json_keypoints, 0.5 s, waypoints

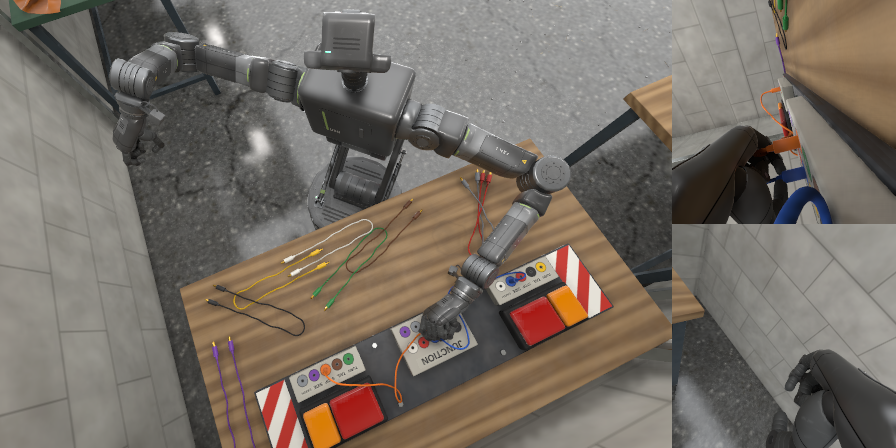R 420 -470 1041, 0 1 -100, 92 -39 0, 15, tips 17 26 106, 17 68 108, 6 43 74, -10 40 67, -22 39 60. L 570 450 896, 83 36 -43, -45 88 -15, 0, tips 13 -38 105, 19 -56 107, 7 -45 62, -10 -43 56, -22 -42 51. Base. Camera 620 211 1781, -27 -15 -95, -39 92 -4
{"right": {"points": [419.9, -470.9, 1161.3, 404.0, -463.4, 1041.3, 436.1, -476.9, 1041.2], "thumb": [17.4, 25.9, 106.0], "index": [17.3, 68.3, 107.9], "middle": [6.4, 43.3, 74.3], "ring": [-10.1, 40.0, 66.6], "little": [-21.6, 39.2, 59.6]}, "left": {"points": [470.6, 407.4, 946.9, 565.7, 459.1, 894.3, 574.8, 441.6, 897.2], "thumb": [12.6, -38.0, 105.4], "index": [18.8, -55.9, 106.5], "middle": [6.5, -45.4, 62.4], "ring": [-10.4, -42.8, 55.7], "little": [-22.0, -41.8, 50.8]}, "base": [0.0, 0.0, 0.000]}

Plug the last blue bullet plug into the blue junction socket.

{"right": {"points": [421.3, -469.4, 1161.5, 405.5, -462.0, 1041.5, 437.4, -475.5, 1041.5], "thumb": [17.4, 25.7, 106.0], "index": [17.3, 68.0, 107.1], "middle": [6.4, 43.2, 73.7], "ring": [-10.1, 40.1, 66.7], "little": [-20.8, 39.1, 58.9]}, "left": {"points": [473.0, 402.5, 944.1, 564.9, 460.4, 892.1, 574.8, 441.6, 892.9], "thumb": [22.1, -63.7, 85.7], "index": [25.5, -30.0, 86.3], "middle": [6.5, -44.1, 63.6], "ring": [-9.8, -42.3, 55.9], "little": [-21.7, -41.8, 50.7]}, "base": [-0.2, 0.0, 0.001]}
